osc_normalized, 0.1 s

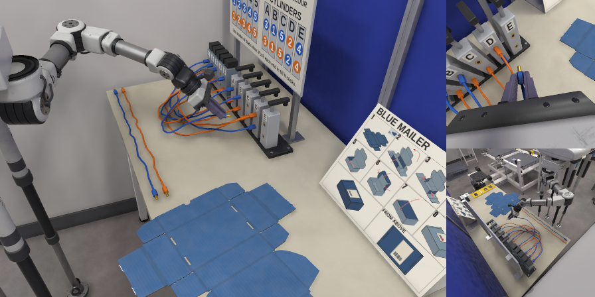R 790 20 144, 63 -30 -72, -43 -91 0, 14. Base. Camera 447 -968 847, 26 73 -63, 94 -33 0

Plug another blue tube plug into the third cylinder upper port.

[0.088, 0.099, 0.001, 0.006, -0.004, 0.107, 0.99, 0.000, 0.000, 0.000]
